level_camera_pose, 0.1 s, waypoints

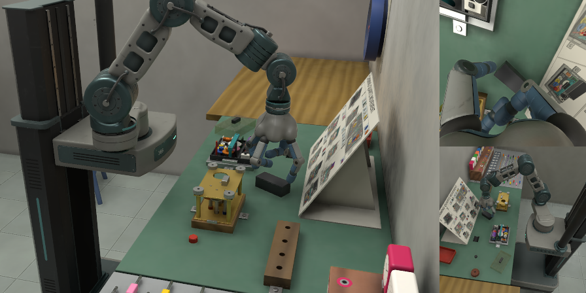R 147 562 1145, 0 100 0, 74 0 -67, 89, tips 0 -56 158, -23 0 98, 0 52 158, -21 0 124. Base. Camera 617, 1 40 92, 100 -2 0
R537641536500600500574500433089t500500500i500500500m500500500r500500500 B500500500

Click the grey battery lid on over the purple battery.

R537642536500600500573500432095m500506499
